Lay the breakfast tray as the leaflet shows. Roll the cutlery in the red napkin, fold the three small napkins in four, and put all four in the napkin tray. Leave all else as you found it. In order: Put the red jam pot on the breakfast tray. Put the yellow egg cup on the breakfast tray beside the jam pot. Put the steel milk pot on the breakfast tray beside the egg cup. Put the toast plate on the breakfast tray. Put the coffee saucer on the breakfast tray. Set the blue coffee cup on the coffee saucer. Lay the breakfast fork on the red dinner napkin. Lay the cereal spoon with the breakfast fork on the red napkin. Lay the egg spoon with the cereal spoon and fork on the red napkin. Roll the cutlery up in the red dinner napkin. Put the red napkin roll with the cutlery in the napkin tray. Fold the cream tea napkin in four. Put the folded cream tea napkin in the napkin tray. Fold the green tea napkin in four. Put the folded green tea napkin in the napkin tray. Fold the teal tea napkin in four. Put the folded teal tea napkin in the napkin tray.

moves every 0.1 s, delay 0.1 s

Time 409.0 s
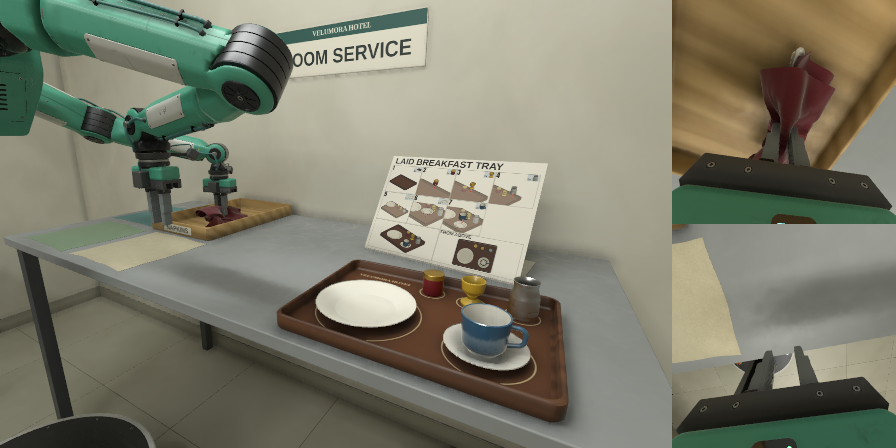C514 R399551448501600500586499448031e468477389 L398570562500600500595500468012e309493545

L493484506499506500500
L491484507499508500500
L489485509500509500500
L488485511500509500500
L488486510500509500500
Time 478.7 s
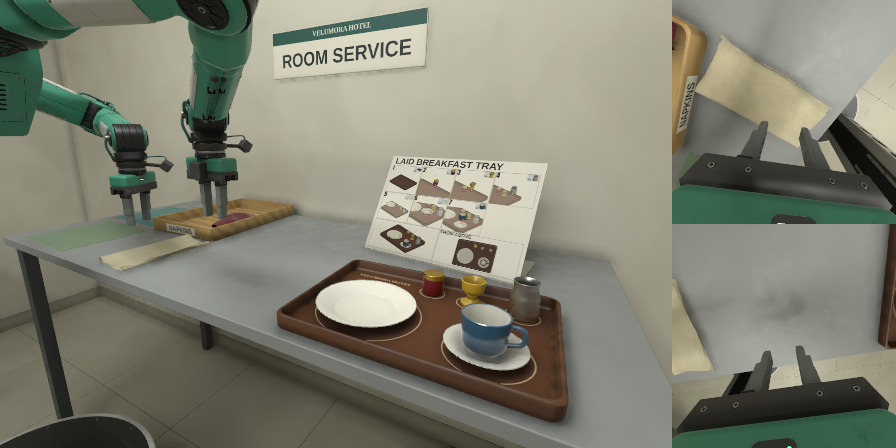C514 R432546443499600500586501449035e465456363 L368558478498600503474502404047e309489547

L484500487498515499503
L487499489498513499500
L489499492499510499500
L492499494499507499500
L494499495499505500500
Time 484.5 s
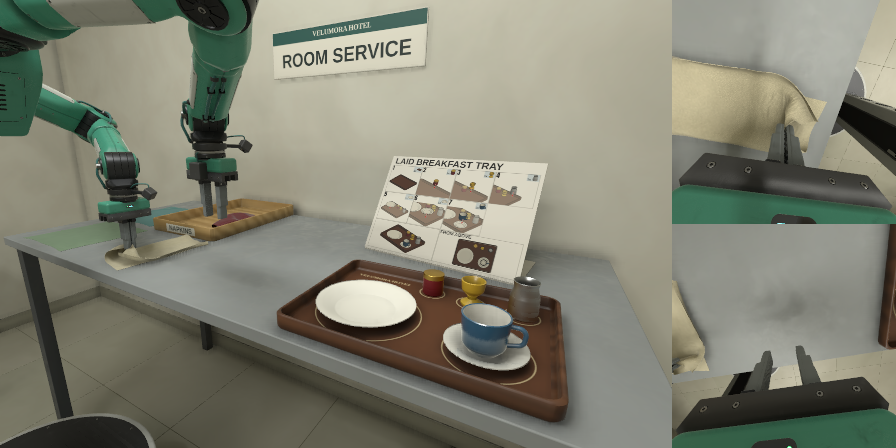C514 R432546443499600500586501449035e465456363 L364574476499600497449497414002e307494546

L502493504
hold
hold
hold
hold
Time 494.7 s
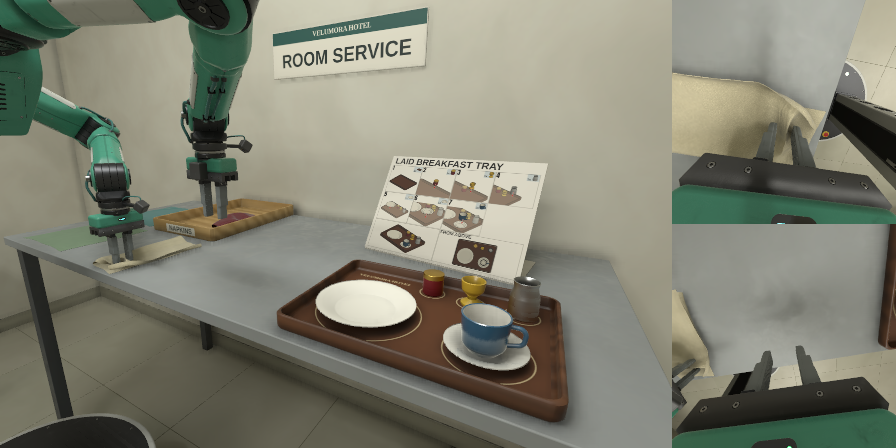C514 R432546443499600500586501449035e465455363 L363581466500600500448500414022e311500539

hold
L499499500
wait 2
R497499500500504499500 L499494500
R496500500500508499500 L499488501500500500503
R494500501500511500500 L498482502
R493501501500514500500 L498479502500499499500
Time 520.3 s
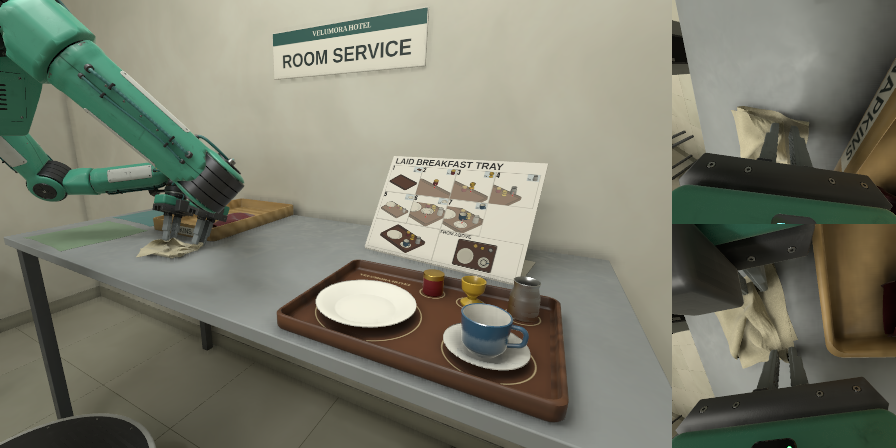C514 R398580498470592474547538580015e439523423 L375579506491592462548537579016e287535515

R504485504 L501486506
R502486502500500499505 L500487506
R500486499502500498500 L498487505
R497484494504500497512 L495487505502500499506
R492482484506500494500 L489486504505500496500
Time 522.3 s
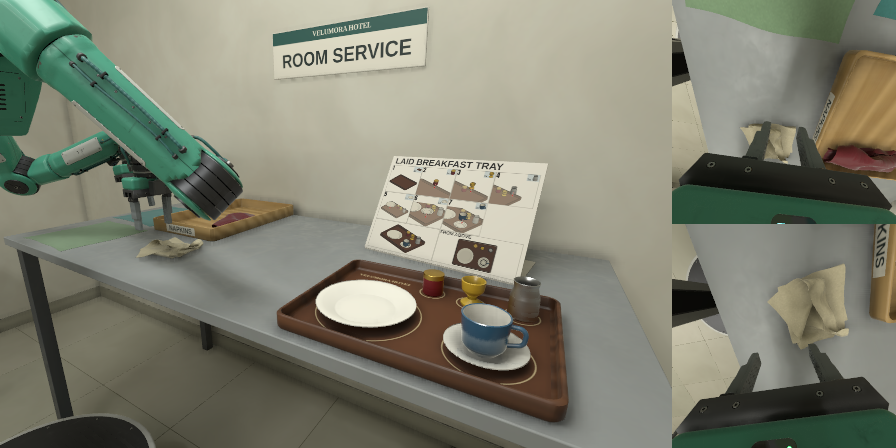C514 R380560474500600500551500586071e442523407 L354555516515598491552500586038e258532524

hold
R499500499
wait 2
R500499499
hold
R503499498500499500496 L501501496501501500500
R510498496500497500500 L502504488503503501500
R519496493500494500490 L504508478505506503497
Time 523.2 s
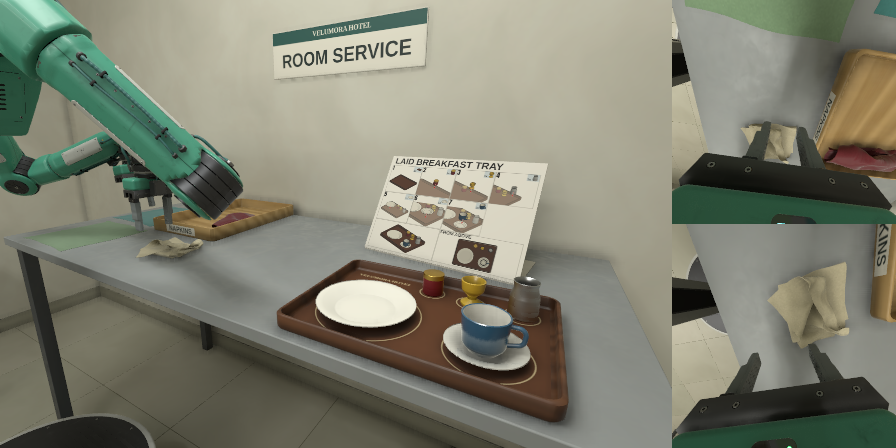C514 R382560473500600500550500587067e443521405 L355556514514599492553499585038e259532523

R527495490500492500500 L507510470507509504500
R534494487500490500492 L509513464509511504496
R539493486500488500500 L510516460510512504500
R539493486500488500494 L511519459509511502500
R537493488500489500500 L511520462507509499500
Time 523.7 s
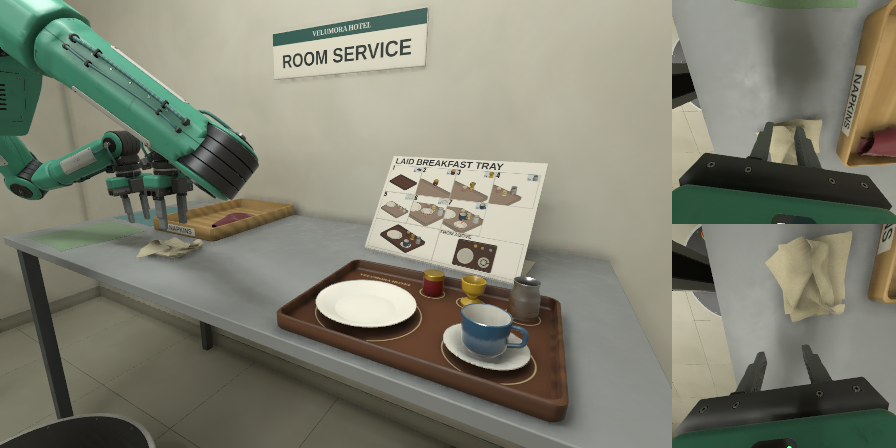C514 R400557467500600500533500595047e454508392 L360564495508600506568491572031e270536518

R531494490500491500496e516471478 L509519468504506497500
R525495492500492500500e513474482 L508516473503505497500
R519496493500494500500 L506512479502504498500
R515497494500496500500 L504509485502503498500
R509498496500498500500 L502506490
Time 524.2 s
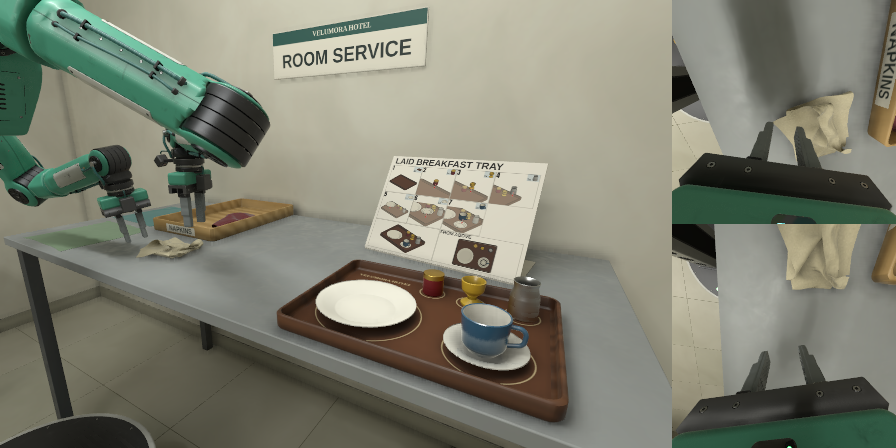C514 R414555462499600500519500598043e460496382 L364573482512599511574483565031e274539512

R503498498 L501502495500501499500
R499499499500499499497
R498499500
R499499500500500500500
R499499500
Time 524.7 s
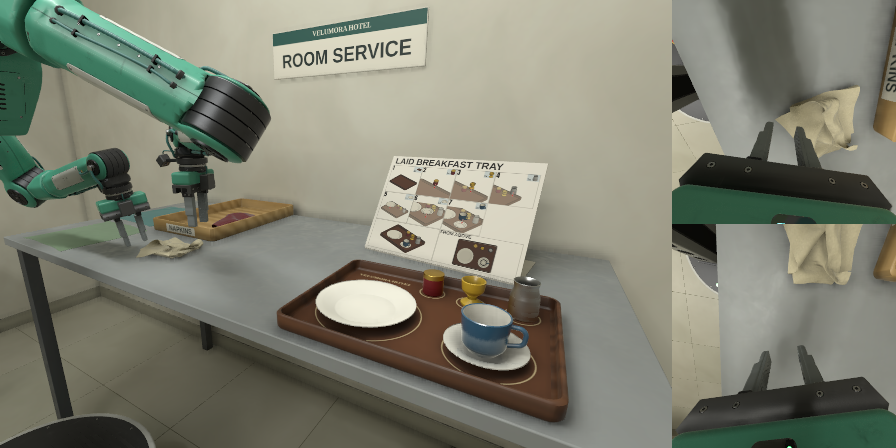C514 R414555462500600500518500598040e460495381 L364573481513599511575483564031e274539512

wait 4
R498498500
hold
hold
hold
L499505500500500500497
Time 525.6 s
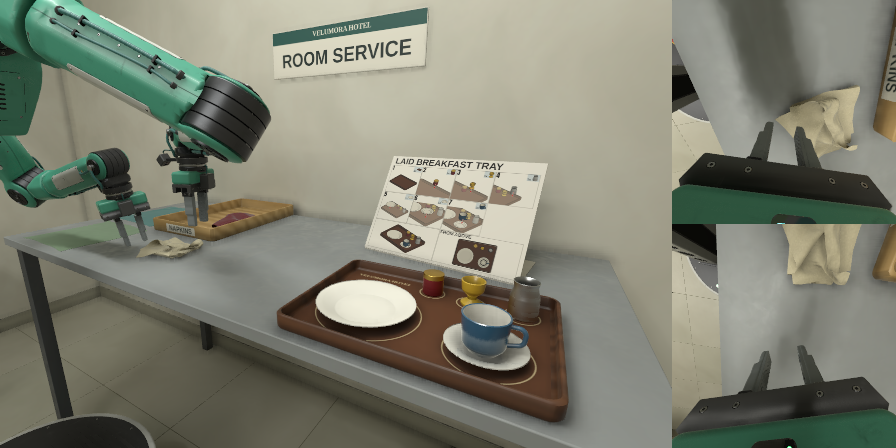C514 R414554462500600500519500598040e460495382 L364573481513599511575483565031e274539512

L499511499
L498513499501500500500
L498513499
L499511499
L499509500
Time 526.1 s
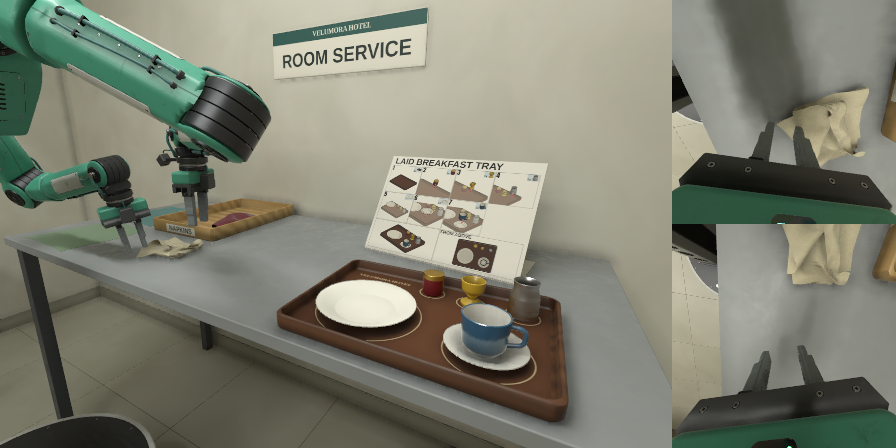C514 R414554462500600500519500598040e460495382 L364579481513598512575483564028e273540510

L499507500
L499506500
L499504499
hold
hold
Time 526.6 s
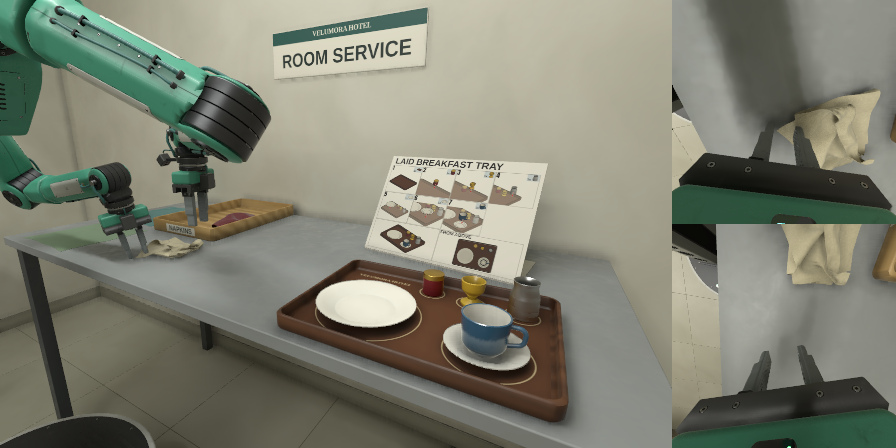C514 R414554462500600500519500598040e460495382 L364582481513598512575483564028e272540510

hold
L499500500500500500494
L500500500500500500489
L500501501
L500500501500500499493
L500500501
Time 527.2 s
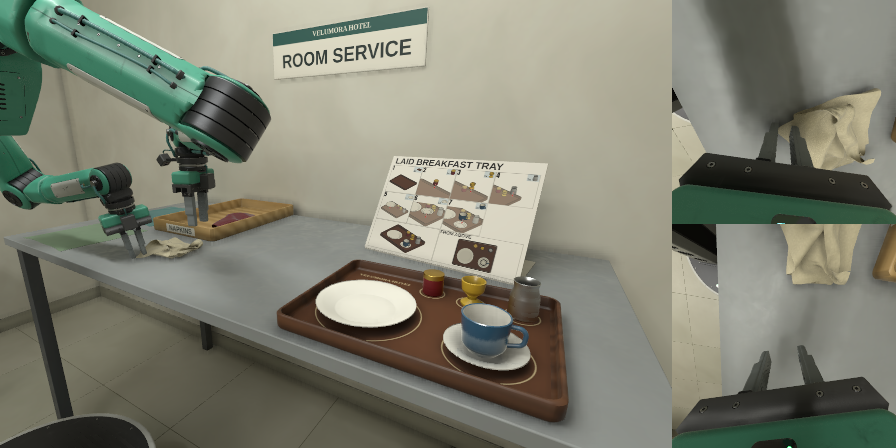C514 R414554462500600500519500598040e460495382 L365583481513598512574482564010e272540510

L500500501500500500497
hold
L500500501500500500495
hold
L500500500
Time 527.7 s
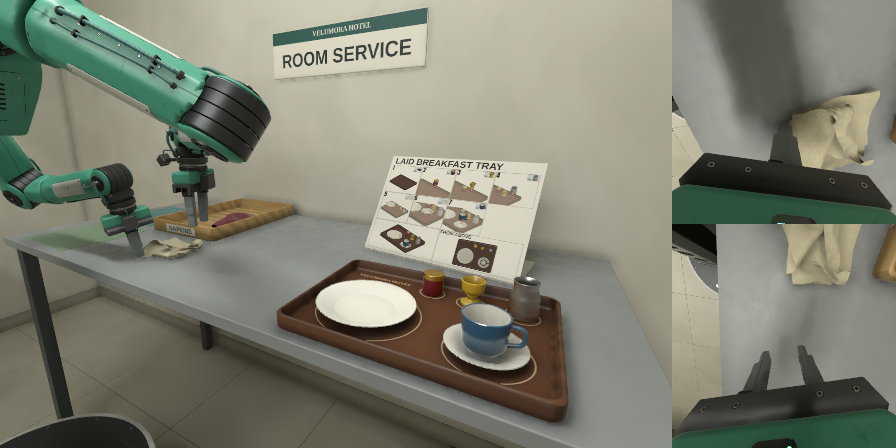C514 R414554462500600500519500598040e460495382 L365583482513598512575483564000e272540510

hold
L499500500
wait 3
L501493502499500501500
L503487504497500503500e511496507
L505482506496500504500
L505482506496500505500
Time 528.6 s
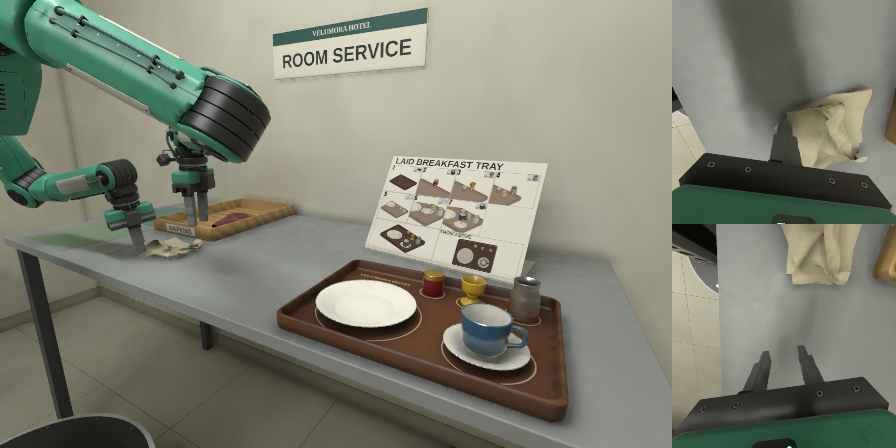C514 R414555462500600500519500598040e460495382 L367579483509599508575488565000e276539512

L506482506496500504500
L507483506496500504500e518490512
L509486507496500505500e521486518
L510488508495500506500e522487514
L511490507495500506500e520491507
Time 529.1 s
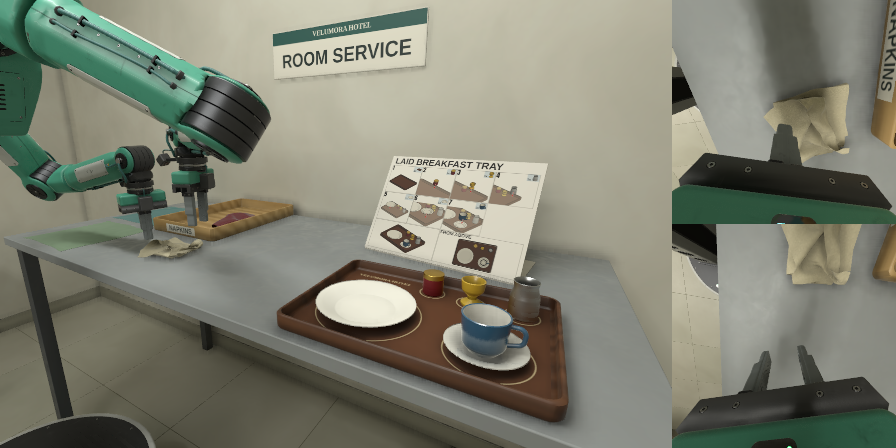C514 R414555462500600500519500598040e460495382 L372571487500600501576500565000e286534518

L512491507495500505500e520488509
L512493507495500505500e521484513
L512494508495500505500e520486510
L513497508495500505500
L514500508495500505500
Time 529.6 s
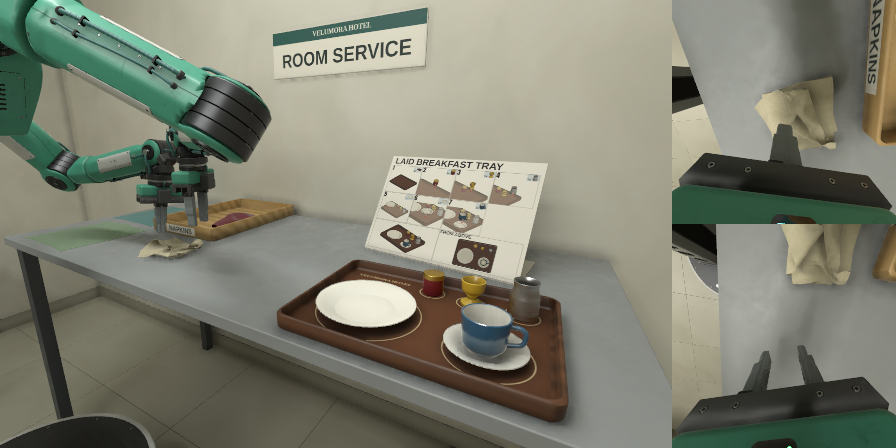C514 R414555462500600500519500598040e460495382 L379568491490599491575513565000e296528521

L514502508496500505500
L514504508496500504500
L514507508496500504500
L515508509496500504500
L514509509496500504500
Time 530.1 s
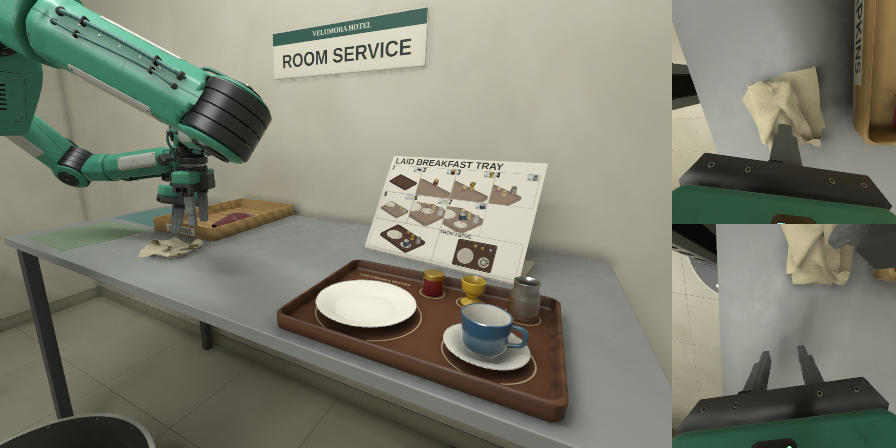C514 R414554462500600500519500598040e460495382 L387571495481597484573525563000e306524520

L513510508496500504500
L513511507496500505500
L512511507496500505500
L510509506497500503500
L507507505498500502500
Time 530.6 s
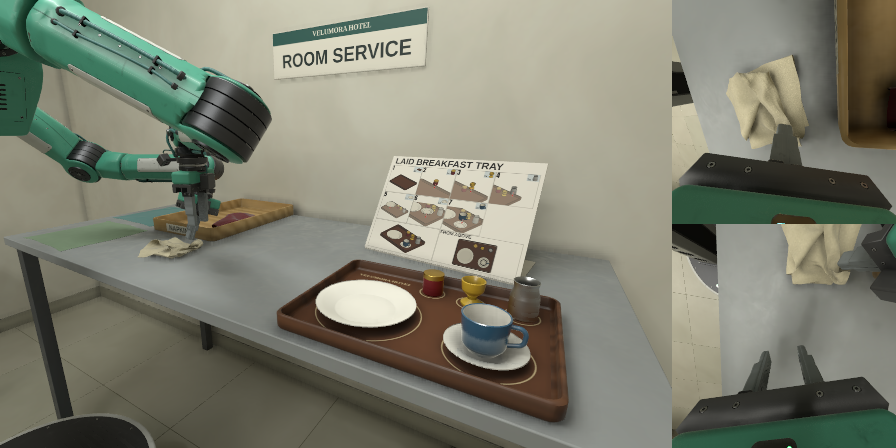C514 R414555462500600500519500598040e460495382 L394577499473593477571536561000e316520516

L503503503
hold
hold
hold
hold
L495494498502500498510
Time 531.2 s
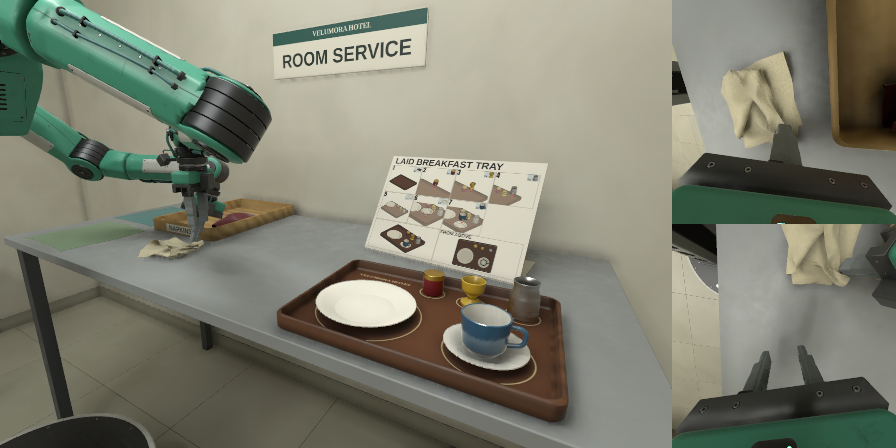C514 R414554462500600500519500598040e460495382 L395578500472593476570537561000e318520516

L489488497504500495524
L483480496507500492500
R498499500 L478476494509500490518
L471476489509499490500
L464480485509498491514
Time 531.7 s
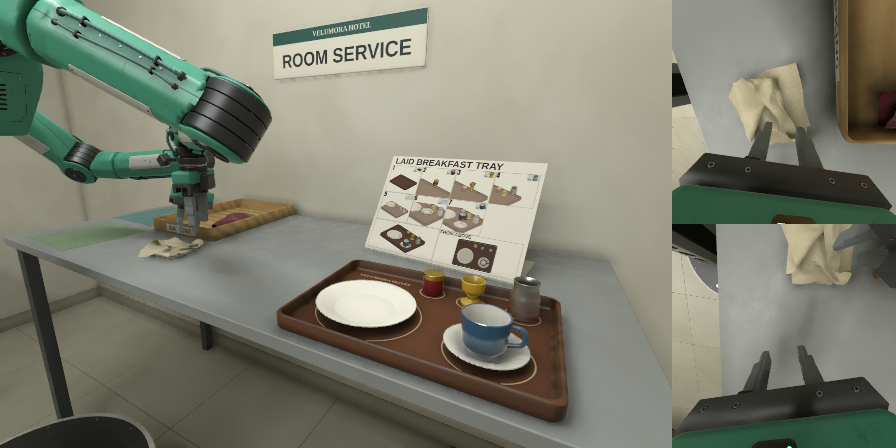C514 R414555462500600500519500598040e460495382 L388569498484598487574521564042e303524522

L462485483507498492500
L462489482506498494509
L467492484505498495500
L473494486504498496505
L479496490502498497500
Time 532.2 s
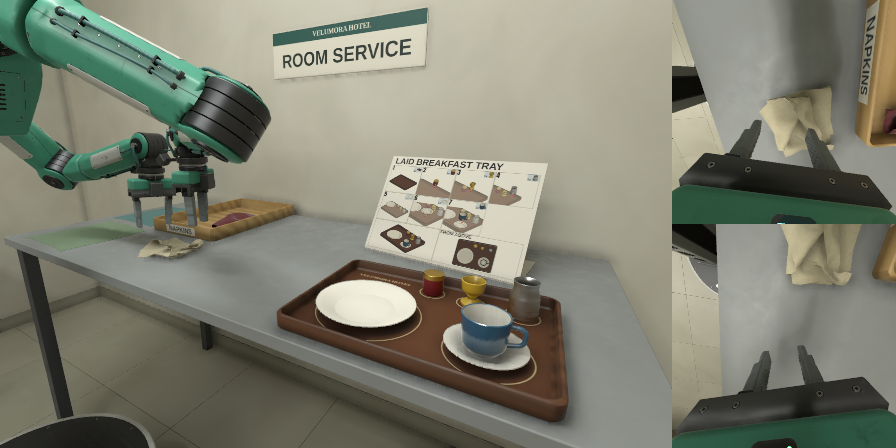C514 R414555462500600500519500598040e460495382 L370563490498600498573503568070e286529524

L486496493502499498500
L492497496
hold
hold
hold
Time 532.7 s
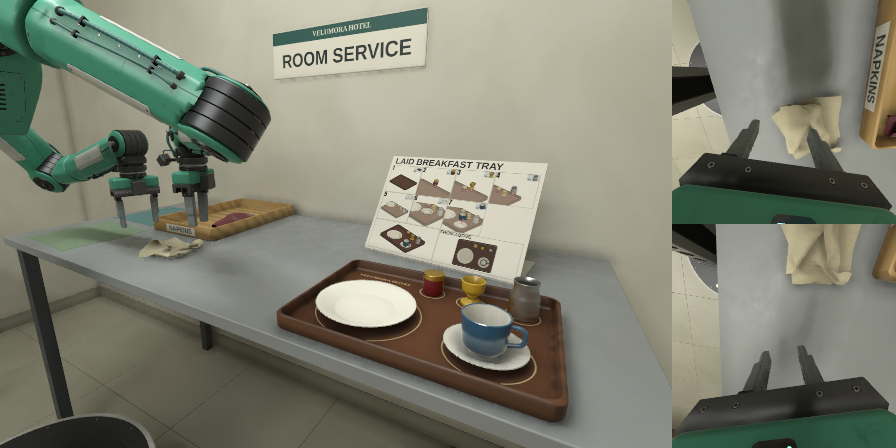C514 R414555462500600500519500598040e460495382 L365562488500600501572500569070e283530524

L499508496500500499488
L498516492501500498470
L497524489502500498500
L498526488503500497488
L498524489
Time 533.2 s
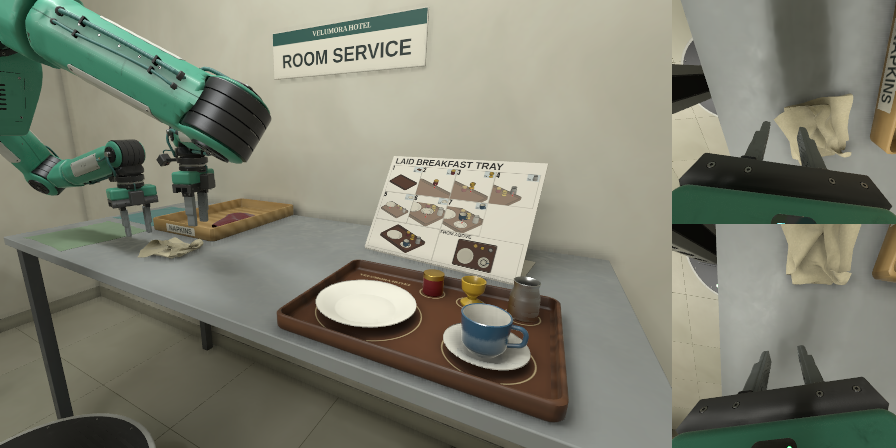C514 R414555462500600500519500598040e460495382 L365571484503600503572496569030e280533521

L498520491502499498500
L499517495
L499516498
L499513500
L499510499
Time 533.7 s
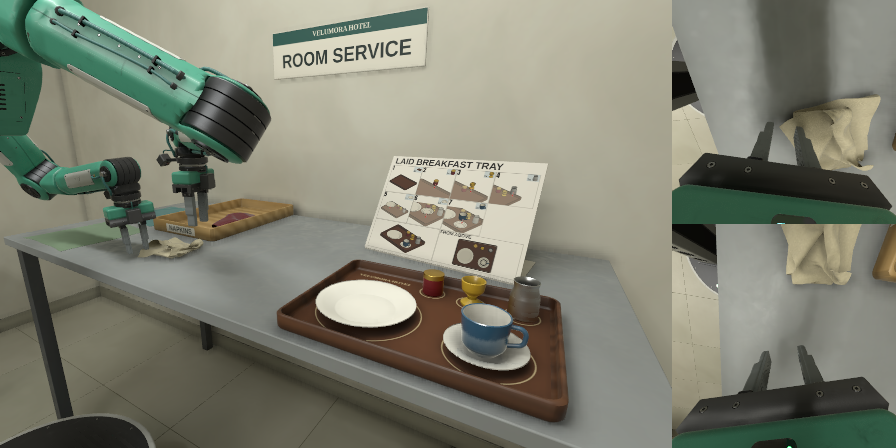C514 R414555462500600500519500598040e460495382 L365581481504600505571494570030e278535518

L499508499
L499507500
L499504500
hold
L498503500
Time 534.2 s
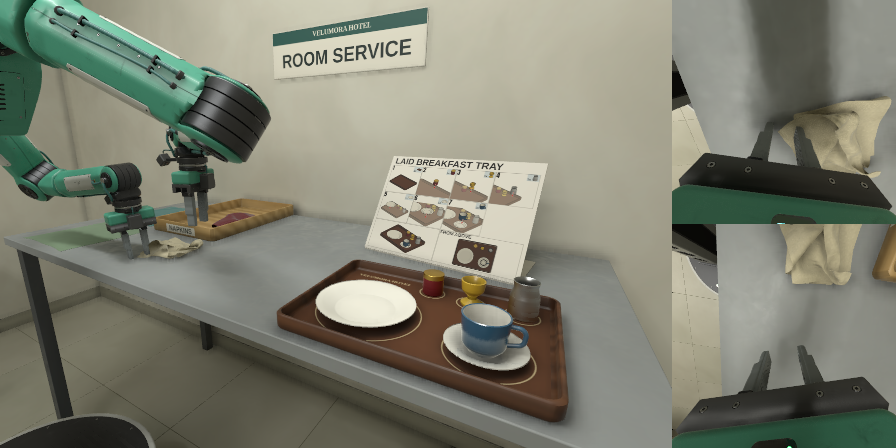C514 R414555462500600500519500598040e460495382 L365583481505600505571493570030e278535517

hold
L498503500500500500495
L499503500
L500503501500500500496
hold
L500503502499500500494
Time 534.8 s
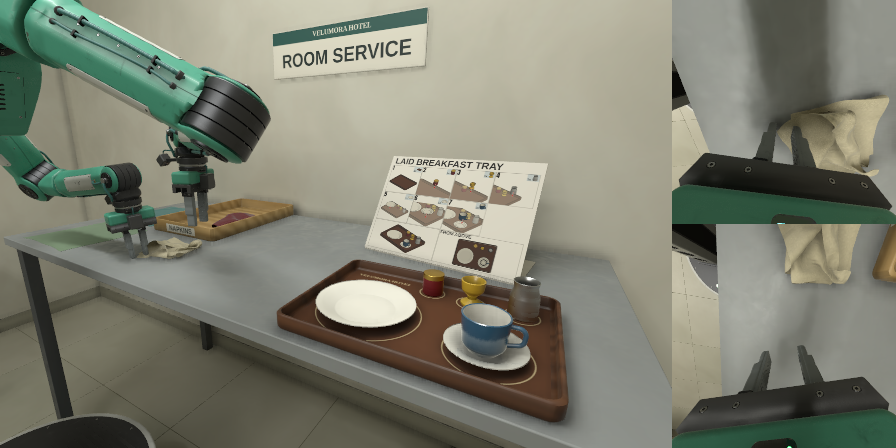C514 R414555462500600500519500598040e460495382 L365583481505600505571493570022e278535517

L501503502
L500503501499500500496
L500503502
L499504501500500501497
L500504502
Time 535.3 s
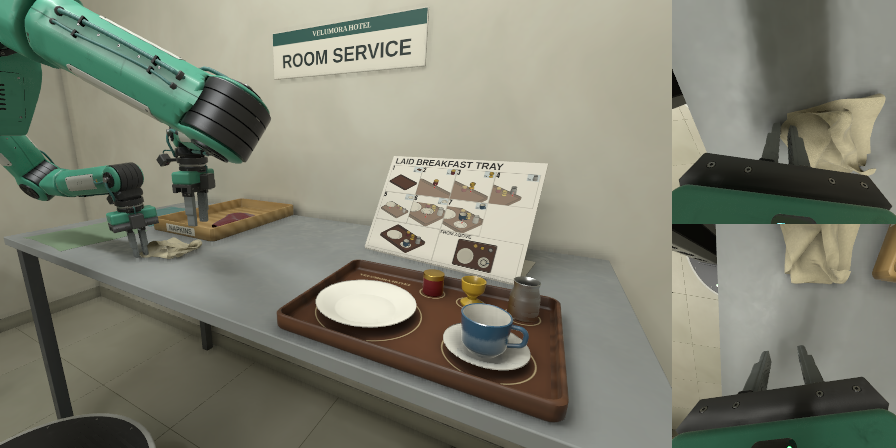C514 R414555462500600500519500598040e460495382 L366583482505600505571493570008e279535518

L500504501499500500497
L500504502499500500500
L499504501
hold
L500504502
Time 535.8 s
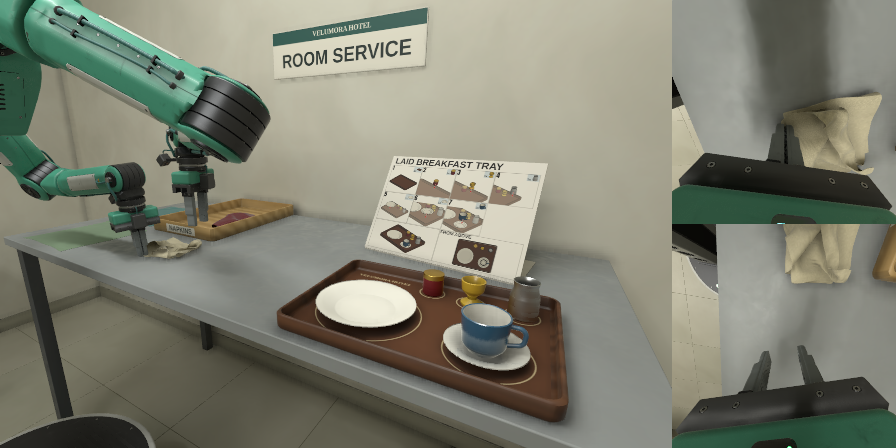C514 R414555462500600500519500598040e460495382 L367583483505600505571493570002e279535518

hold
hold
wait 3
L500499502499500501500
L501494503498500501500
L503490504498500501500
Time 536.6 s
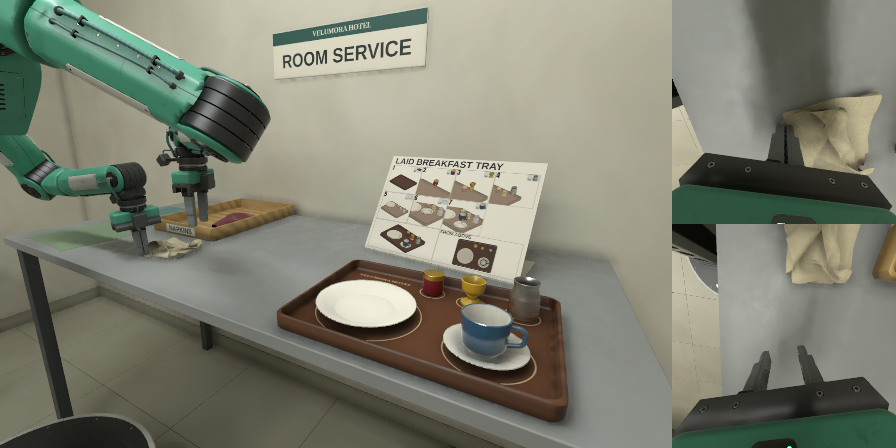C514 R414555462500600500519500598040e460495382 L367582484504600504572494570002e280535518

L503486503498500502500
L502485502498500502500
L502486502498501502500
L502488502
L502490502499500501500
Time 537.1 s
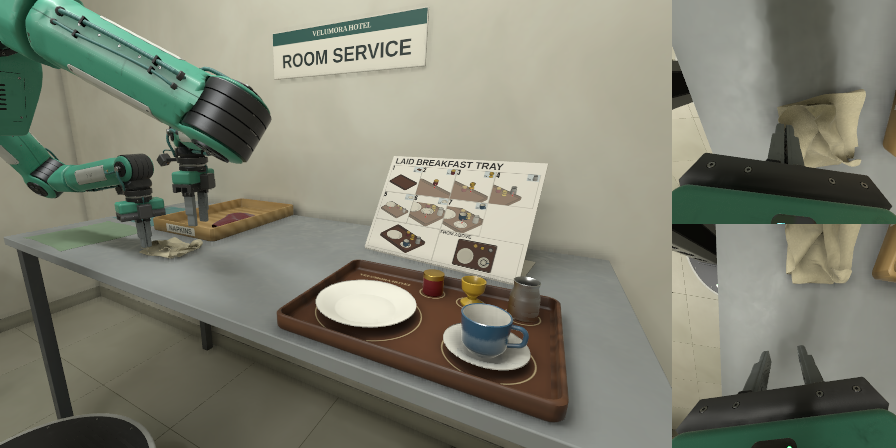C514 R414554462500600500519500598040e460495382 L369576485500600501572499569002e283533520

L500494501
L499497501
hold
hold
L504495502498500502500
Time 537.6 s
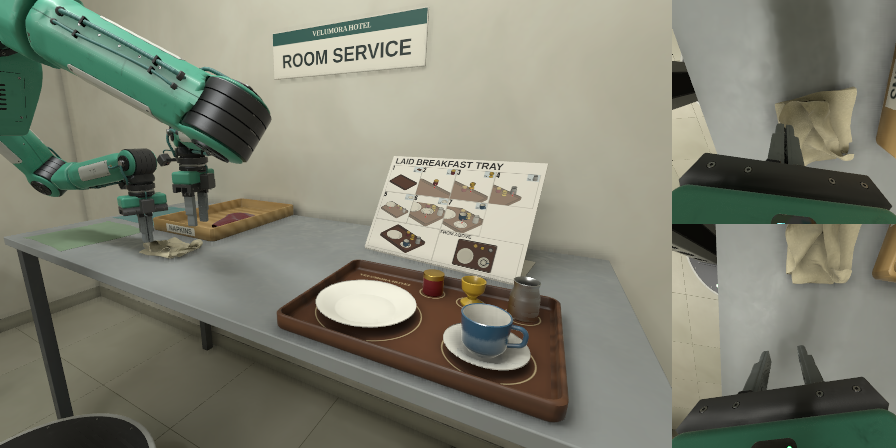C514 R414555462500600500519500598040e460495382 L370574486500600500572500569002e284532520

L509490506497500503500
L513486508496500504500
L513485509496500504500
L513487509495500504500
L513491508495500504500
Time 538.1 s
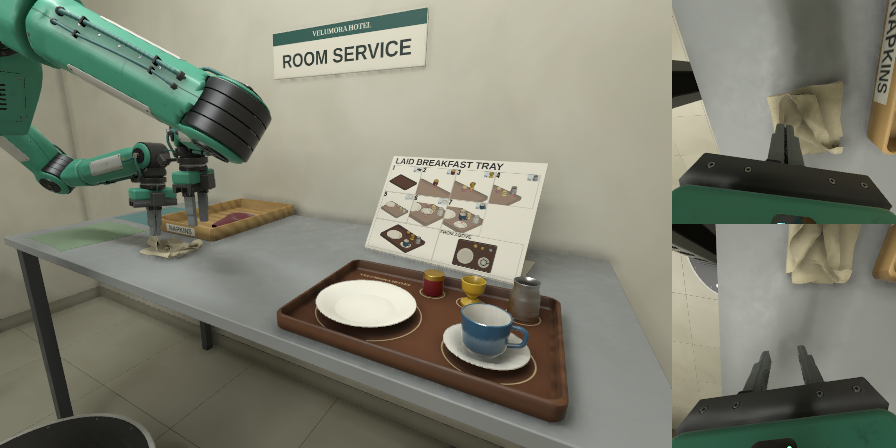C514 R414555462500600500519500598040e460495382 L376568489493600494572509569002e292529521

L514495509495500505500
L515498509496500505500
L515503509496500504500
L515506509496500504500
L514509509495500504500
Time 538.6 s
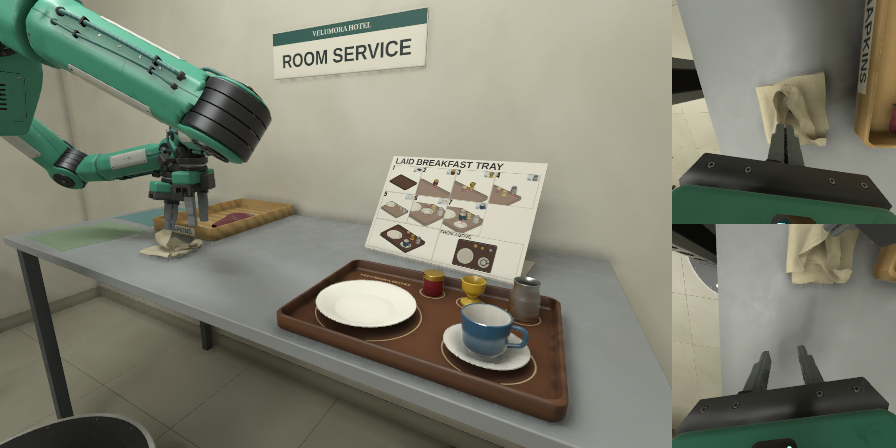C514 R414555462500600500519500598040e460495382 L384568494485598485570521568002e302526520

L514509508495500505500
L513510507495500505500
L513511507495500505500
L512512507495500505500
L511511506495500505500
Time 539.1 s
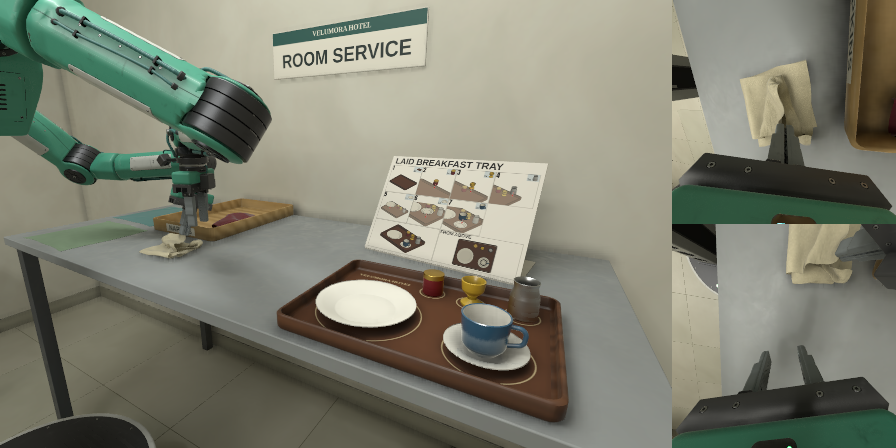C514 R414555462500600500519500598040e460495382 L392574498474593475567536565002e313522517

L509510505495500504500
L507508504496500503500
L503503502
L500500501
hold
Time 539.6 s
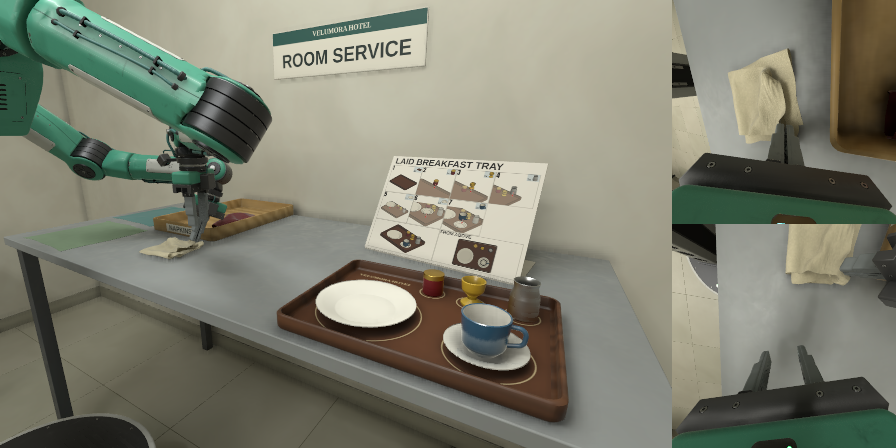C514 R414555462500600500519500598040e460495382 L396578500469590470565543563002e319519515

hold
hold
L500502502
L500504506
L501504507
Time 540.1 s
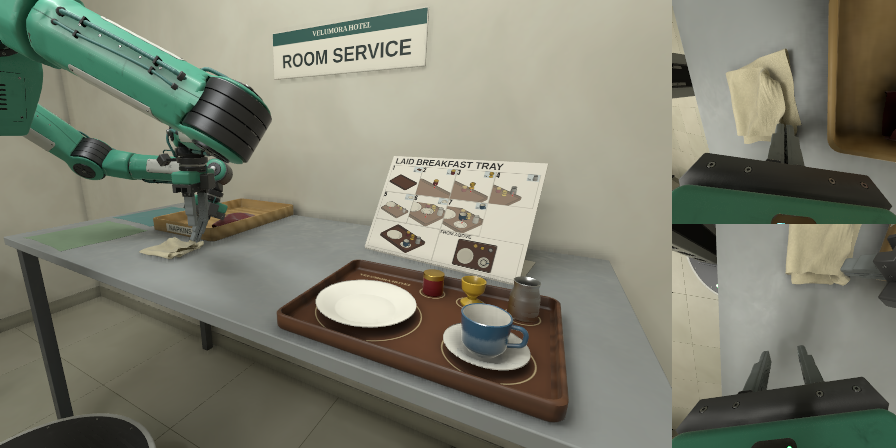C514 R414555462500600500519500598040e460495382 L396579501469590470565543563002e320518515

L501504507
hold
hold
hold
hold
L499498501500500500512
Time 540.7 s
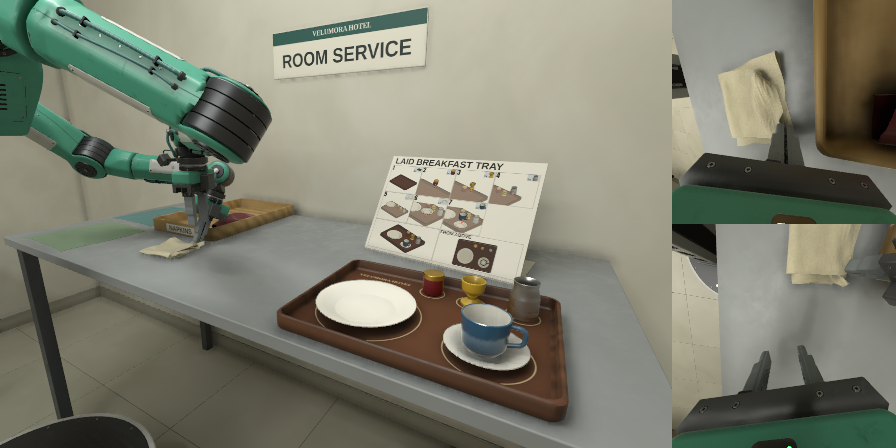C514 R414555462500600500519500598040e460495382 L397580503469590470565543563002e321518515

L500498502
L500498502
hold
hold
hold
L501493502502500498500
